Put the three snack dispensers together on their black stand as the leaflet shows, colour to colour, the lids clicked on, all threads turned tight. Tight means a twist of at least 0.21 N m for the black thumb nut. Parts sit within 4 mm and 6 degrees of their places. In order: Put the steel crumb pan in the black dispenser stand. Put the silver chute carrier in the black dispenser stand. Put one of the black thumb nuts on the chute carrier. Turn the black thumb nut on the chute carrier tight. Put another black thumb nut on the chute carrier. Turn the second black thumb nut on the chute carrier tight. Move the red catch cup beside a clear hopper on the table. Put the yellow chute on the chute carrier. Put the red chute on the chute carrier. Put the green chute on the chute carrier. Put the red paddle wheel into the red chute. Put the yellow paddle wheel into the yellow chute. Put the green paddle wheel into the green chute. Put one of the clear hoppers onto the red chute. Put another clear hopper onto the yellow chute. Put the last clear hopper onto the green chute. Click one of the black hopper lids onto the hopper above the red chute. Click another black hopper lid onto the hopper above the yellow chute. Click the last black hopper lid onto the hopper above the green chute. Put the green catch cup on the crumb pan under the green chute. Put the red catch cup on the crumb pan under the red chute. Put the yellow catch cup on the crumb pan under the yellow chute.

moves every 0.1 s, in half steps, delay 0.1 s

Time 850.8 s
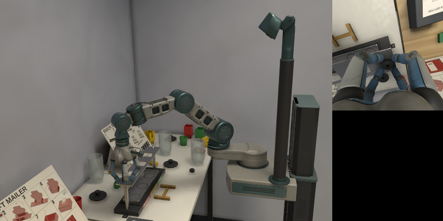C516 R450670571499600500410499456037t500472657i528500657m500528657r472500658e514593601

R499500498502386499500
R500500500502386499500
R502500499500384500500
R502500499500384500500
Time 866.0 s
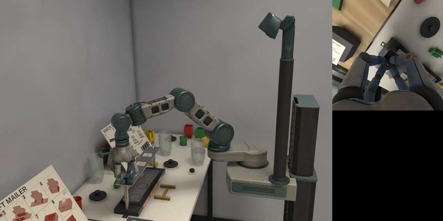C516 R450671571500600500547500588022t500479656i521500656m500521657r480500657e515590598

R500498500500544500500
hold
hold
R500498500501500502500
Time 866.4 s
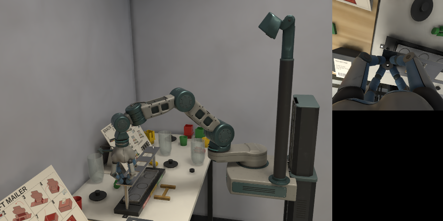C516 R450671571500600500571500570022t500479656i521500656m500521657r480500657e515590596

hold
Rt500508497i486500493m500485493r515500493
Rt500500499i499500500m500501500r499500500
Rt500498500i502500500m500502500r498500500
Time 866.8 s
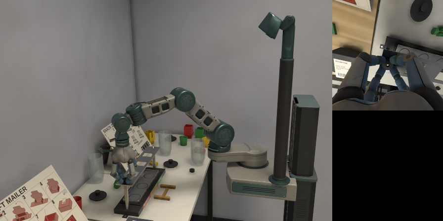C516 R450671571500600500571500570023t500479656i521500657m500521657r479500657e515589596

Rt500496500i504500500m500504500r496500500
hold
hold
Rt500498500i502500500m500503500r497500500
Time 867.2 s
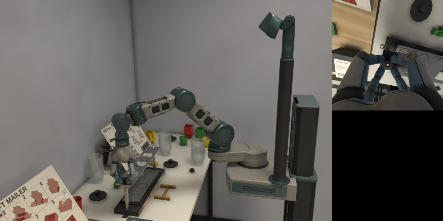C516 R450671571499600500571500570032t500475656i525500657m500525657r475500657e516589596

Rt500498501i503500500r497500500
R501500502500476500500t500498501
R500498500500432500500t500498501i502500501m500502500r498500500
R500498500500400500500m500501500
R500500500502390499500
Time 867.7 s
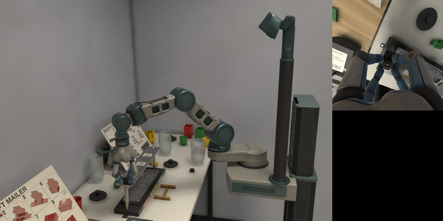C516 R450670571499600500545500589037t500472657i528500657m500528657r472500657e515590597

R500500500502388499500
R500500500499388498500
R501500502499390498500e496510514
R500500500500390500500
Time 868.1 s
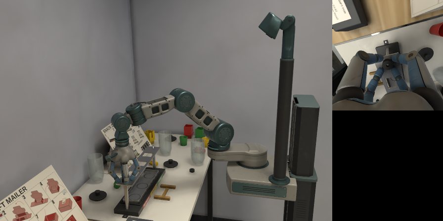C516 R450670571500600500454500589037t500472657i528500658m500528657r472500657e515591599

R500500500500390500500
R500500500500390500500
R500500500500390500500
R500498500500390500500
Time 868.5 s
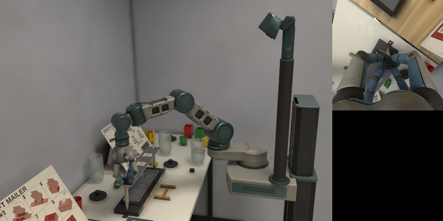C516 R450671571500600500407500537037t500472657i528500658m500528657r472500657e514592600

R500498500500388500500
R500500500500388500500
R500500500502390499500
R500500500502390499500e500512506
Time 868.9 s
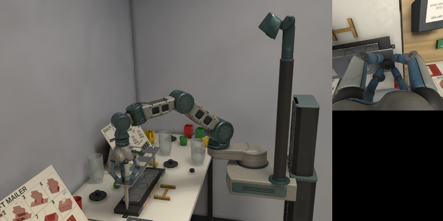C516 R450670571500600500415500447037t500472657i528500658m500528657r472500657e514594601

R502500499500390500500
R501500502500390500500
R500500500500390500500
R499500498500390500500
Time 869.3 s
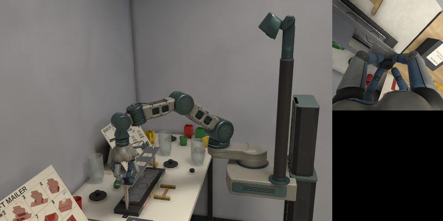C516 R450670571500600500482500402037t500472657i528500658m500528657r472500657e514596603

R500498500500390500500
R501500502502390499500
R500500500501388502500
R500500500501388502500
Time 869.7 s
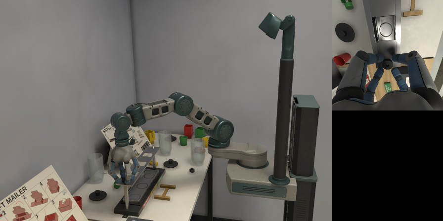C516 R450670571500600500560500420037t500472657i528500658m500528657r472500657e514597603

R501500502500414500500
R500500500500460500500
R500500500500490500500
hold
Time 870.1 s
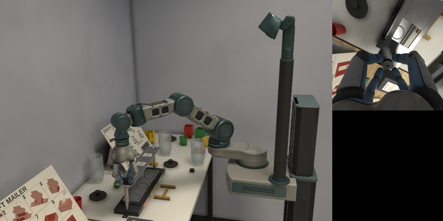C516 R450670571500600500586500449037t500472657i528500658m500528657r472500657e514597604

hold
Rt500505500i494500500m500495500r504500500
hold
Rt500505500i494500500r504500500
Rt500505500i494500499m500495500r504500500
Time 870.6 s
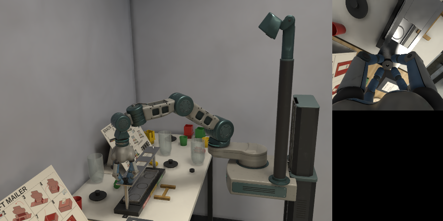C516 R450670571500600500586500449031t500475657i525500658m500525657r474500657e514597604

Rt500500499i499500499m500495500r504500500
Rt500499500m500500499r504500500
Rt500507497i489500496m500491496r508500497
Rt500518492i474500487m500476487r522500488
Rt500522489i467500481m500469482r529500482
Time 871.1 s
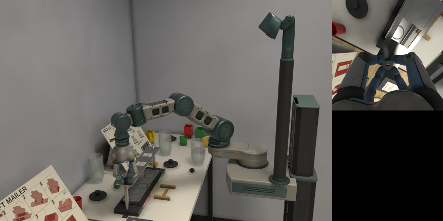C516 R450670571500600500586500449027t500477657i523500658m500523657r477500658e514597604

hold
R500498500500526500500e498504501
R500498500500572500500
R500498500500606500500t500521489i468500480m500469481r529500482
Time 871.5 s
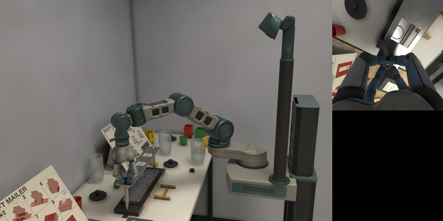C516 R450670571500600500582500443023t500479657i521500657m500521657r479500657e513597604

R500498500500616500500t500524486i464500476m500466477r533500478
R500498500500618500500t500526484i461500472m500463473r536500474
R500498500500618500500t500527483i460500470m500461471r538500472e502498499
R500498500500618500500m500461472
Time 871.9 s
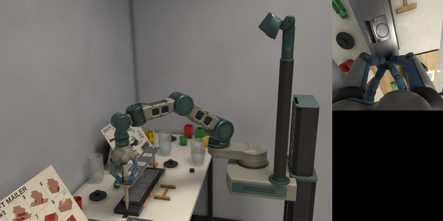C516 R450671571500600500514500401022t500480656i520500657m500521657r479500656e514596603

R500498500501618502500
R500498500501618502500
R500498500498618501500
R500498500498618501500
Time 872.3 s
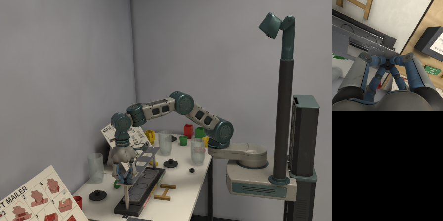C516 R450671571500600500425500434022t500480656i520500657m500520656r479500656e514594602

R500498500500616500500
R500498500500616500500
R500498500500618500500
R500498500500592500500
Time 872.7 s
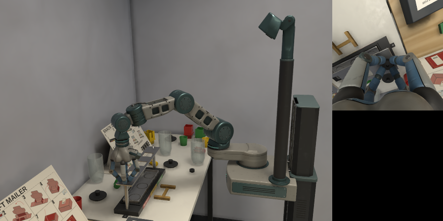C516 R450671571500600500400500504022t500480656i520500657m500520657r479500656e514593601

R500498500500544500500
Re500504506
Rt500524486i463499474m501464475r535499476
R500498500500500500500t500520489i468499480m501470481r529499481
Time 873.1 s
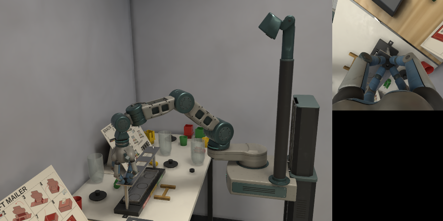C516 R450671571500600500411500545022t500480656i520500657m500520656r479500656e514593600

Rt500519490i470499482m501472483r527499483
Ri470499482m501471483r528499483
Ri470499482m501471483r528499483
hold
R500496500
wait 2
R500496500500546500500
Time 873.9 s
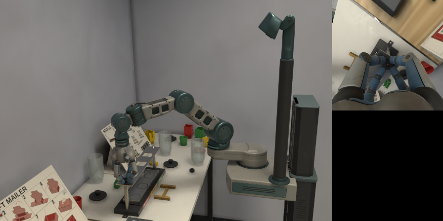C516 R450671571500600500411500545022t500479656i520500657m500521657r479500656e514593600

R500496500500586500500
R500496500500564500500t500520489i468499479m501469480r530499481
R500496500500524500500t500523487i464499476m501466477r533499477
Rt500525485i461499472m501462473r537499474
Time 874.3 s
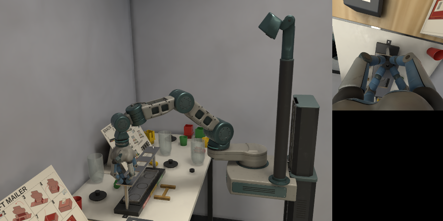C516 R450671571500600500435500576022t500479656i520500657m500521657r479500656e514592600

Rt500526484i460499470m501461471r538499472
R500496500500504500500i460499470m501461471r538499472
R500496500500528500500i460499470m501461471r538499472
R500496500498554501500
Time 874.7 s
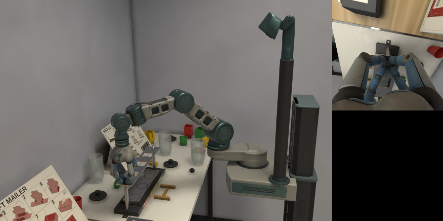C516 R450671571500600500439500579022t500480656i520500657m500520657r479500656e514592599

R500496500500568500500
R500496500500566500500
R500496500500542500500
hold
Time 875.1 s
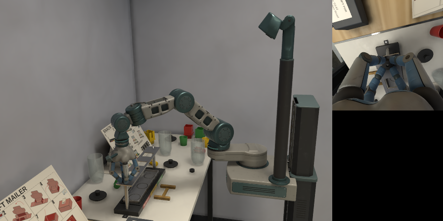C516 R450671571500600500480500598022t500480656i520500657m500521657r479500656e515591599

hold
hold
R500496500500528500500
R500496500500550500500
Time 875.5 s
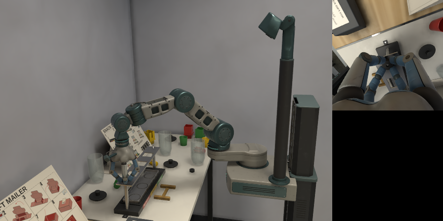C516 R450671571500600500482500598022t500480656i520500657m500521657r479500656e515591599

R500496500500538500500
hold
hold
Rt500520489i468499479m501469480r531499480
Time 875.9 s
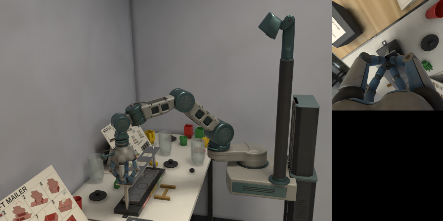C516 R450671571500600500504500600022t500480656i520500657m500521657r479500656e515591598

Rt500507497i488500495m500489495r511500495
Rt500499500i501500500m500501500r499500500
Rt500497500i503500500m500503500r497500500
Rt500495500i505500500m500505500r496500500
R502498499500502500500t500489500i512500500m500511500r489500500
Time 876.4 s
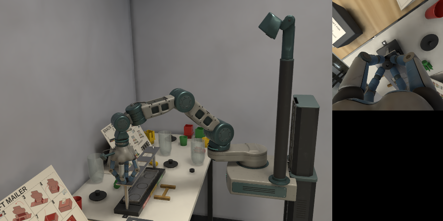C516 R449670571500600500505500600030t500476657i524500657m500525657r475500657e515591598

hold
Ri507500499m500507500r493500500
Ri502500499m500502500r498500500
hold
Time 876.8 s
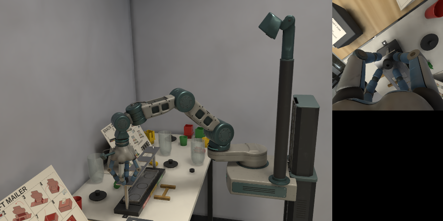C516 R450670571500600500506500600048t500466657i533500657m500534657r466500657e515590598

hold
R501494502
R501484502
R500470500
R503458501
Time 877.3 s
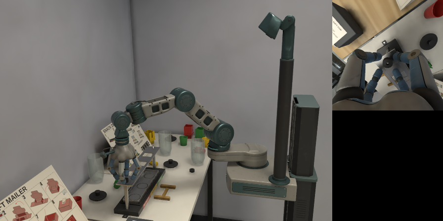C516 R450667571500600500506500600048t500466657i533500657m500533657r466500657e516590598

R510454511498502505500
R522456526495506510500
R541466549495510515500
R557478565493512517500e585444574
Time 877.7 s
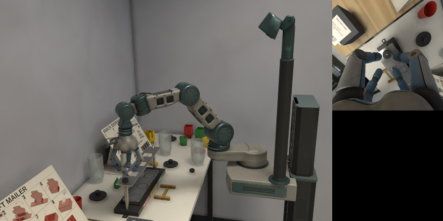C516 R454658576493600497510503599048t500466657i533500657m500533657r466500657e525581605

R571492581494516513500
R577504592496518508500
R579514593499518504500
R579522593500518500500
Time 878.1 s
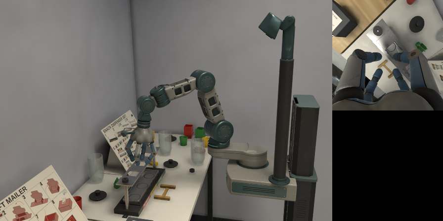C516 R467658592484599496520507598048t500466657i533500657m500533657r466500657e540574618

R580526595499520498500
R579530593499518498500
R578532591501516497500
R576534590501514497500
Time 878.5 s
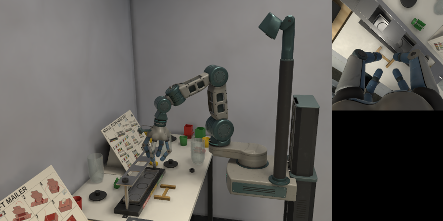C516 R484664613483599497533508594048t500466657i533500657m500533657r466500657e557570630

R576536590504502499500
R576538590506484498500e558500545
R575542588510466499500e548500558
R573544587512450498500e543498561
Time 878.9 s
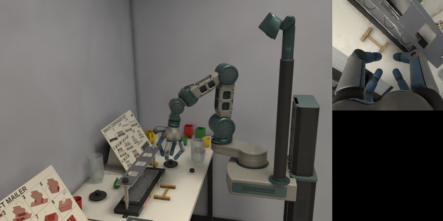C516 R501672632484599500529505596048t500466657i533500657m500533657r466500657e571570639

R566542581512440498500e536498553
R560538570512436498500e528498543
R553538562511436494500e517500536
R548536558510436492500e508504529
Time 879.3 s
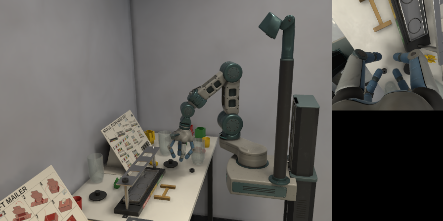C516 R515681649484599502485496599048t500466657i533500657m500533657r466500657e579570651

R541536551509434490500e502508525
R538534548507434489500e495510523
R535536545504436488500e488512519
R531538540502440487500e479514518
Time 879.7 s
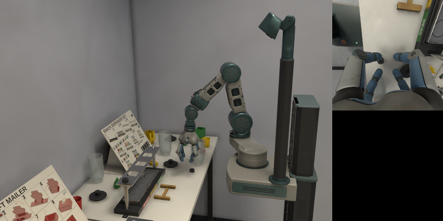C516 R524689660491600501440493579048t500466657i533500657m500533657r466500657e579571657

R524540532502446487500
R521540524500456489500
R512538515500474494500
R505534507499490498500
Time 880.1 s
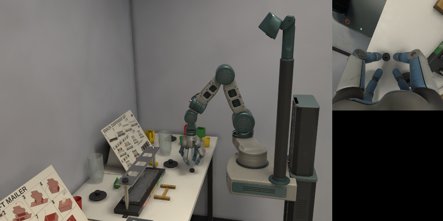C516 R529698666500600500415500552048t500466657i533500657m500533657r466500657e573574660

R501520502
hold
R502500499
hold
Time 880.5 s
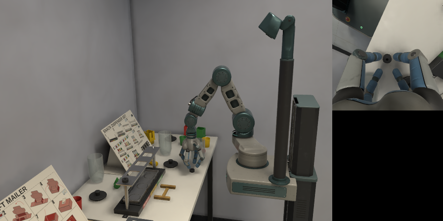C516 R529701667500600500414500550048t500466657i533500657m500533657r466500657e569576661

R500502500
R501510502
R503520501502498499500
R502528499
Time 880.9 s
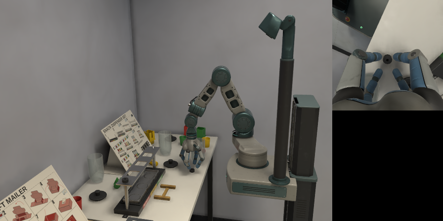C516 R529703667500600500414500550048t500466657i533500657m500533657r466500657e568577661

R500530500500500500500
R500526500
R500520500
R500512500
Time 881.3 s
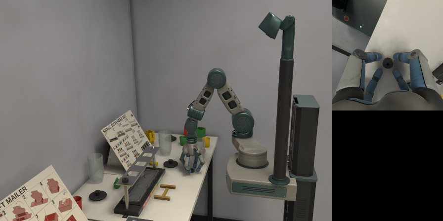C516 R530709667500600500413500550048t500466657i533500657m500533657r466500657e563579662

Ri500500501r500500501
hold
hold
Rt500504501i495500500m500495500r506500500
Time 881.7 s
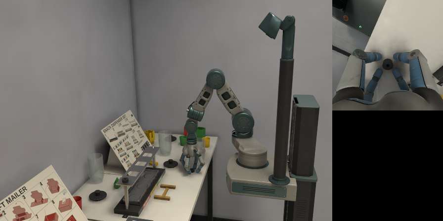C516 R530710667500600500413500550048t500466657i533500658m500533657r466500658e562580662

hold
Rt500504500i495500500r506500499
Rt500506500i495500500m500495500r506500500
Rt500506500i495500500m500495500r506500500
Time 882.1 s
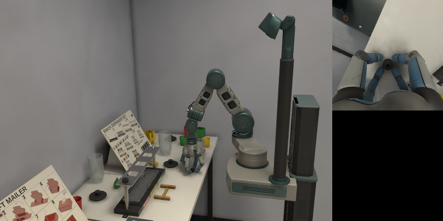C516 R530710667500600500413500550038t500471658i528500658m500528657r473500657e562580662

Rt500505500i495500500r505500500
Rt500506500i495500500m500495500r506500500
Rt500506500i495500500m500495500r505500500
Rt500506500i499500500r501500500
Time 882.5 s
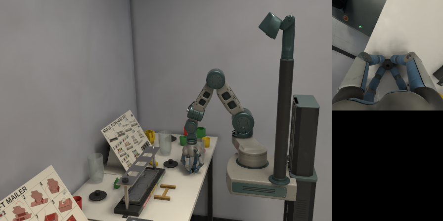C516 R530710667500600500413500550026t500478658i523500658m500523657r479500658e562580662

Rt500502499i497500499m500499500r503500499
Rt500509495i486500493m500488494r514500493
Rt500515491i475500487m500477487r525500486
Rt500520489i469500482m500470482r531500481
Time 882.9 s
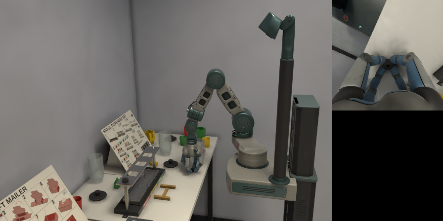C516 R530710667500600500413500550023t500480657i521500657m500521657r480500657e562580662

Ri471500483m500472483
R500496500t500518490
R500488500
R500474500500498500500
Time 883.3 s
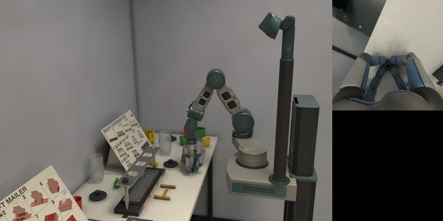C516 R530709667500600500413500550022t500480657i521500657m500521657r480500657e562580662

R497460499500496500500
R489444500500486500500
R479430501499470498500
R468424500499454498500
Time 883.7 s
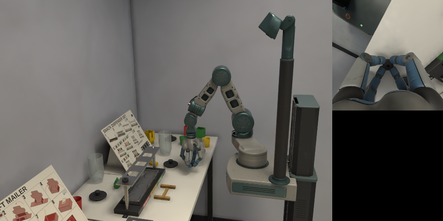C516 R528699667500600500410500543022t500480657i521500657m500521657r480500657e569576661

R462430501500442500500
R458438500500436500500
R456446501501434497500
R456452501501432497500
